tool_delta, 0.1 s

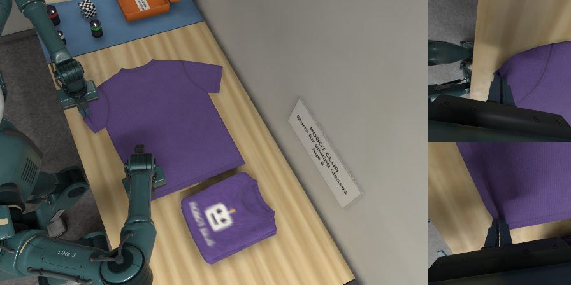R -95 1120 399, 0 100 -1, 91 0 42, 5. L -315 1120 674, 0 100 0, 91 0 42, 3. Base. Camera 1134, 8 88 46, 100 -10 0

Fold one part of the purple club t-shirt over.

R500501500501500500501 L500500498501500500497
